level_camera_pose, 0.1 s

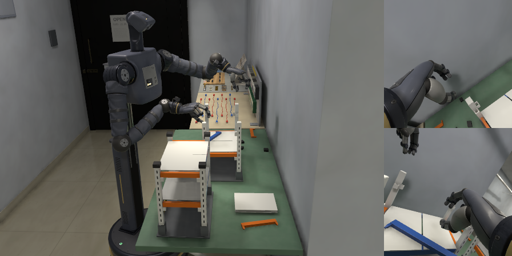R 44 610 1727, 69 71 -12, 65 -69 -31, 40, tips 15 19 124, 24 75 125, 6 74 125, -10 40 66, -21 39 60. L 259 498 1890, 22 94 -25, -93 29 25, 40, tips 15 -20 124, 23 -74 125, 6 -74 125, -10 -40 66, -22 -39 60. Base. Camera 903, -1 36 93, 100 4 0
R511653682569571488565431469040t500500500i500500500m500500500r500500500l500500500 L565625722522594475407529525040t500500500i500500500m500500500r500500500l500500500 B500500500

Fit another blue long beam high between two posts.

R511656682557582490574444463040r500500499l501500499 L565625722522594475407529525039i500501501
